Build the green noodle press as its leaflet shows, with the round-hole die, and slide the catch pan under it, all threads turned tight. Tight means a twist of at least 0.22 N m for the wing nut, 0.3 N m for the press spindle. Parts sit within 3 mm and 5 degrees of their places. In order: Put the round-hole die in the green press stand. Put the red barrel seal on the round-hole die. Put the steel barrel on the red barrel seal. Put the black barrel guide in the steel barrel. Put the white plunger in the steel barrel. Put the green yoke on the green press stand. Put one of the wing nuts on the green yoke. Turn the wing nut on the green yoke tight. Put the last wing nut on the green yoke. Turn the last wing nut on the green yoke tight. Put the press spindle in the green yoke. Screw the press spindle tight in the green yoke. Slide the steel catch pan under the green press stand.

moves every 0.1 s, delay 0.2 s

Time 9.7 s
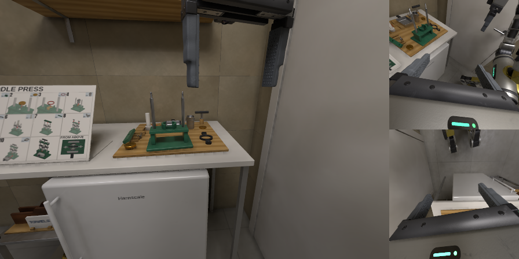C519 R514498302500600500405500469110e574473276 L427486287571549550558500418110e375522228 E482519

hold
R500499500 L500498500
R500495500e500495500 L500495500e500495500
R500490500e500489500 L500490500e500490499
R500485500e500484500 L500485500e500485499
R500481500e500481500 L500481500e500481500
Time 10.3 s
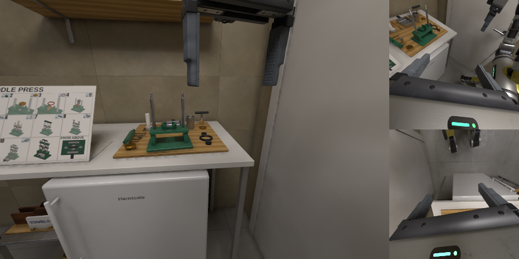C519 R514498302500600500405500469110e574472275 L427485287571549550558500418110e375522228 E482519

R500476500e499479500 L500476500e501477502
R500474500e498478500 L500474500e502475503
R500477500e499479500 L500477500e501477502
R500479500e500479500 L500480500e500480500
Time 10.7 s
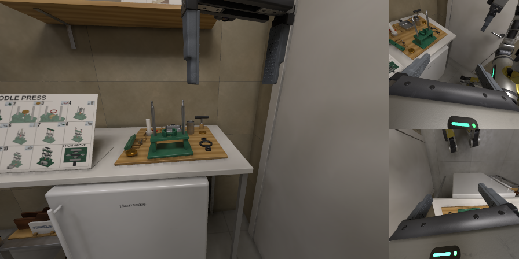C519 R514497302500600500405500469110e573472275 L427484287571549550558500418110e376521228 E482519

R500480500e500479500 L500480500e500480500
R500479500e500479500 L500479500e500479500
R500479500e500479500 L500478500e500478500
R500479500e500479500 L500479500e500479499
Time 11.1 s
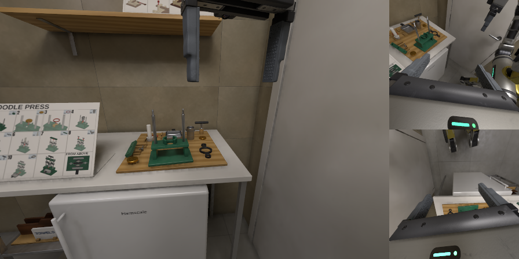C519 R514497302500600500405500469110e573472275 L427484287571549550558500418110e376521229 E482519

R500479500e500479500 L500479500e500479500
R500480500e500479500 L500480500e500480500
R500479500e500479500 L500480500e500480500
R500479500e500479500 L500479500e500479500
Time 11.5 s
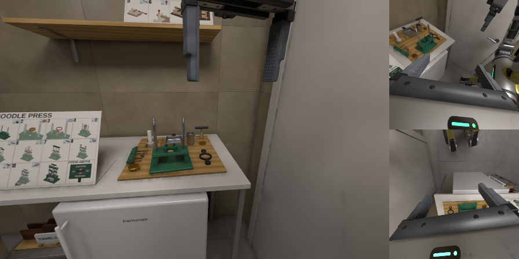C519 R514496302500600500405500469110e573472275 L427484287571549550558500418110e376521229 E482519

R500480500e500479500 L500479500e500479499
R500480500e500480500 L500480500e500479500
R500479500e500480500 L500480500e500480500
R500480500e500480501 L500480500e500480500
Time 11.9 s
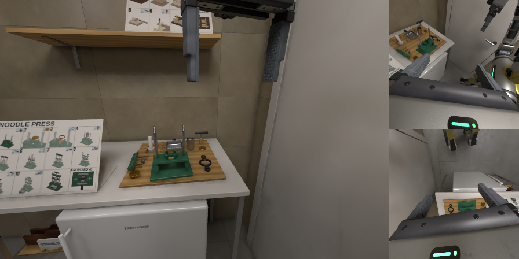C519 R514496302500600500405500469110e573472275 L427484287571549550558500418110e376521229 E482519

R500480500e500480500 L500479500e500479500
R500481500e501480500 L500481500e500481500
R500480500e500479500 L500481500e500480500
R500480500e500479500 L500480500e500480499
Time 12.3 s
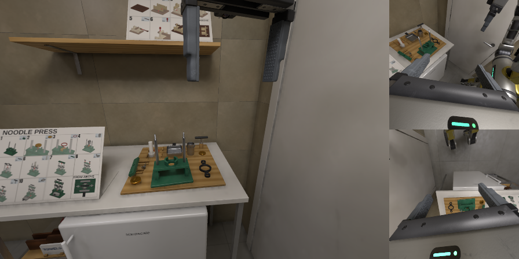C519 R514496302500600500405500469110e573472275 L427484287571549550558500418110e376521229 E482519

R500480500e500480500 L500480500e500480499
R500483499e502481500 L500483500e499482498
R500488500e503483500 L500488500e498486497
R500494500e502490500 L500493500e499492498
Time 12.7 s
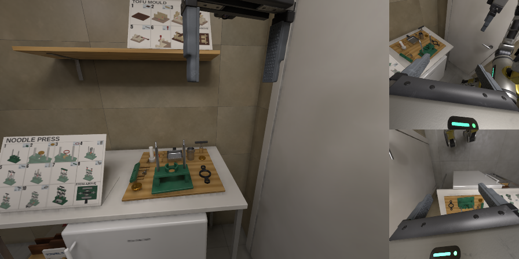C519 R514497302500600500405500469110e574472275 L427485287571549550558500418110e376521228 E482519

hold
hold
hold
hold
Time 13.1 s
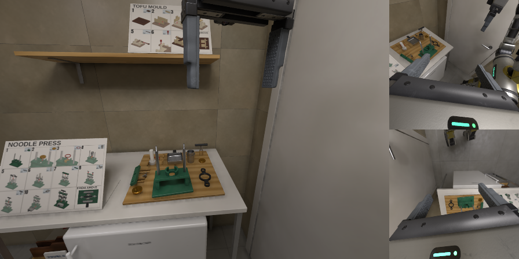C519 R514498302500600500405500469110e574473275 L427486287571549550558500418110e375522228 E482519

R500499501
R500501505500502501500 L500500500
R500504514501505502500e503505509
R501508524501509504500e505509515
R502511534501513506500e507513520
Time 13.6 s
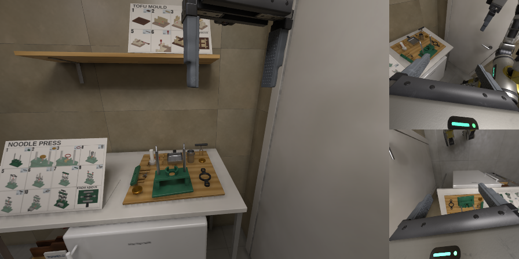C519 R514499304498600501404499472110e575473277 L427486287571549550558500418110e375522228 E482519

R504516544502518507500e509518525
R506521553502522508500e511524528
R510527561502525510500e513529529
R516534566502529510500e515533529
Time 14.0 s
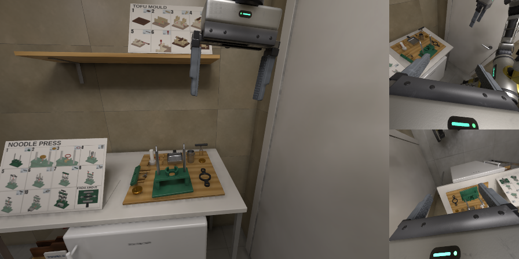C519 R515506322489599504401489497110e578481287 L427486287571549550558500418110e375522228 E482519

R523540569501533509500e517537528
R530547570501535508500e518540525
R538554568502536507500e520543520
R547559564502537505500e521544514
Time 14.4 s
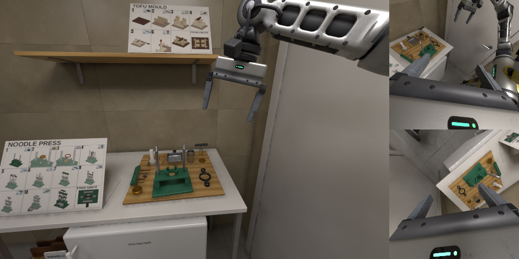C519 R524523351480597513412476542110e585497299 L427486287571549550558500418110e375522227 E482519

R554561557502537503500e521543509
R560562548502536502500e521540504
R563560538503534500500e520537500
R563555529503531498500e519532495
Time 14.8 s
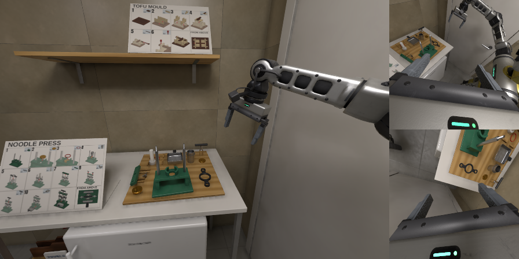C519 R546549376485596525448471580110e593515304 L427486287571549550558500418110e375522227 E482519

R559548520503527497500e516527495
R554540513503522496500e514523494
R545531508503518496500e512517492
R534522504502513497500e509512493
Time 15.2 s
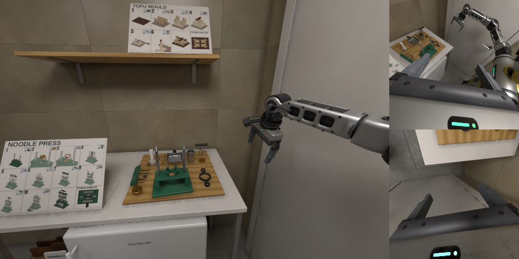C519 R571570385500595532482469593110e600527302 L427486287571549550558500418110e375522227 E482519

R520514502502508498500
R509506501
hold
hold
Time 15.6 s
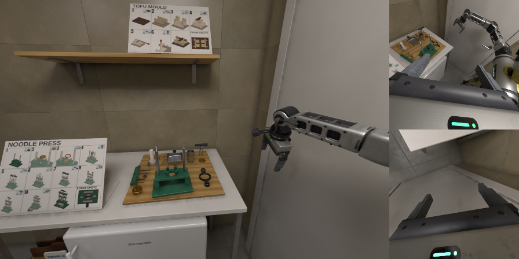C519 R581577387507594534494467594110e602530301 L427486287571549550558500418110e375522228 E482519

hold
B501500506
B502500520
R498500500 L499500500 B504500537
B507500551
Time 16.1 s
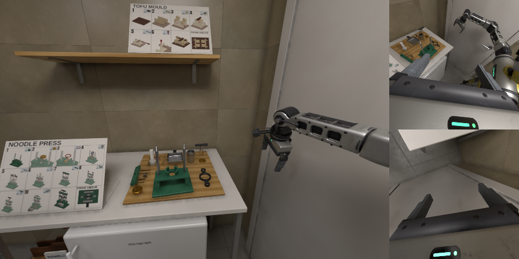C519 R581577387507594534494467594110e601530302 L427486287571549550558500418110e375522226 E482519

R498500500 L498500499 B508501561
R499500501 B508501567
B508500566
B508500559
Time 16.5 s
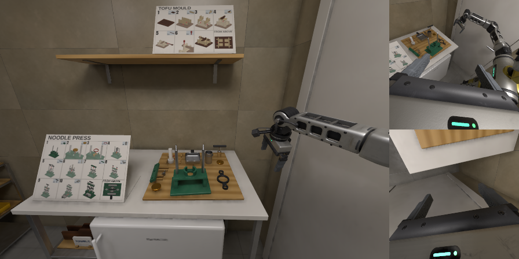C519 R581577387507594534494467594110e600530304 L426486287571549550558500418110e375522224 E482519

B506500548
B504500533
R501500499 L501500500 B502500516
R503500499 B506500504
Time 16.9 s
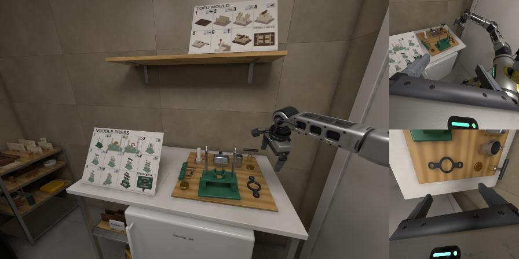C519 R581577387507594534494467594110e601530302 L426486287571549550558500418110e375522226 E482519

L502500501 B516500501
R500501501 B530500502
B543501504
B553501505
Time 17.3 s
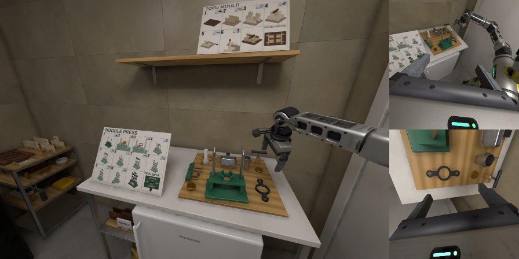C518 R581576387507594534494466594110e601530303 L427486287571549550558500418110e374522230 E482518

B559500506
B562500506
B562500506
B558500506
